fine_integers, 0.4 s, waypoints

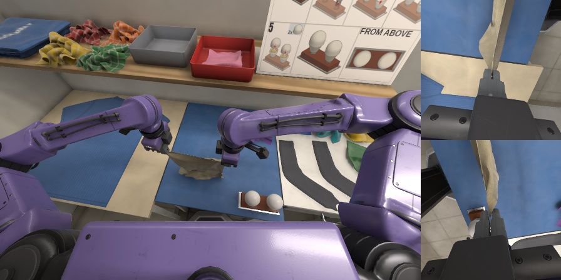R 328 -64 221, -1 0 -100, 98 -19 -1, 7. L 376 175 221, -1 0 -100, -98 19 1, 2. Base. Head 0 57. Camera 120 0 695, 54 0 -84, 0 -100 0
32767,-6362,22106,-24236,-19929,87,651,37622,17543,22051,19943,-24197,-134,172,0,0,0,5,10015

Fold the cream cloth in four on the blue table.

36965,-7292,17486,-24268,-19930,10,28,41819,16620,17394,19963,-24221,-56,377,-2,1,-2,24,10022
